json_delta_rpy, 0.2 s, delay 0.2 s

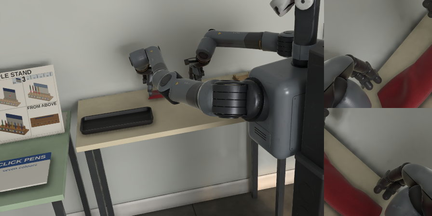R 739 11 843, 0 0 -100, 99 -13 0, 62, tips 17 7 123, 27 86 125, 6 86 124, -13 40 67. L 803 212 842, 1 0 -100, -86 51 -1, 72, tips 17 -2 124, 28 -90 125, 6 -91 125, -13 -40 67. Base. Camera -762 717 1622, 83 -29 -48, -38 -92 -11

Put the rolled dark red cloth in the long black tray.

{"right": {"position": {"x": -0.4, "y": 0.2, "z": -10.6}}, "left": {"position": {"x": 0.2, "y": 0.1, "z": -10.7}}}
